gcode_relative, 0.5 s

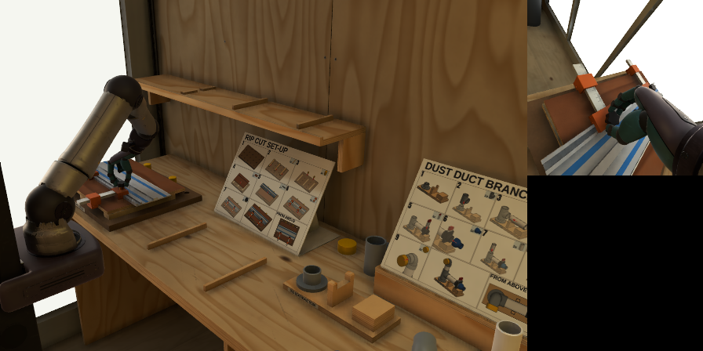R 436 380 103, 0 0 -100, -51 86 1, 22, tips 15 28 124, 25 64 125, 6 65 125, -10 43 56, -22 42 51. Base. Camera -333 -1229 811, 62 69 -37, 74 -67 -1

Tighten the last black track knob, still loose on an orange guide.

G91 G1 X0.0 Y0.0 Z0.0 A0.0 B0.0 C0.0 S31.2
M100 (thumb) -6.4 -33.3 9.9
M100 (index) 3.6 22.6 5.4
M100 (middle) 0.2 21.7 6.4
